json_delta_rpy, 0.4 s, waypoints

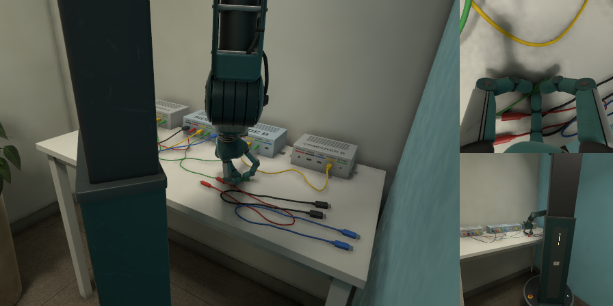R 231 225 2, 31 -14 -94, 5 -99 16, 14, tips 0 -16 135, 13 8 134, -12 7 135. Base. Camera -135 -453 454, 39 82 -43, 91 -40 5

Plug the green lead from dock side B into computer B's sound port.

{"arm": {"position": {"x": -0.6, "y": -0.4, "z": -1.8}, "rotation": {"roll": -0.1, "pitch": 0.2, "yaw": 0.0}, "grip": 0.00, "thumb": {"thumb_x": 0.0, "thumb_y": 8.3, "thumb_z": -3.2}, "index": {"index_x": -8.4, "index_y": -5.5, "index_z": -3.6}, "middle": {"middle_x": 8.9, "middle_y": -5.1, "middle_z": -5.5}}}
